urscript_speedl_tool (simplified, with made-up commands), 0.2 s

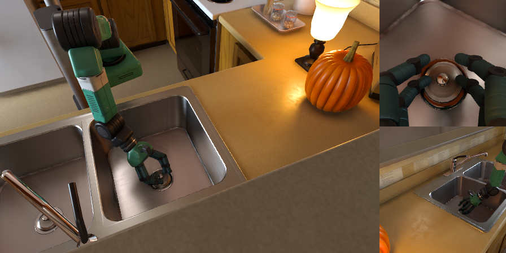R -127 780 442, 62 69 -37, -51 0 -86, 34, tips 18 -25 147, 18 25 147, -18 27 147, -18 -27 147. Camera 815, -3 76 65, 100 4 0

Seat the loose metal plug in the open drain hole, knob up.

speedl(in_tool([0.085, 0.000, -0.081, 0.00, 0.00, 0.00]), a=5)
rq_move(149)
set_thumb([0.000, -0.064, 0.000])
set_index([0.000, 0.064, 0.000])
set_middle([0.000, 0.061, -0.002])
set_ring([0.000, -0.054, -0.003])
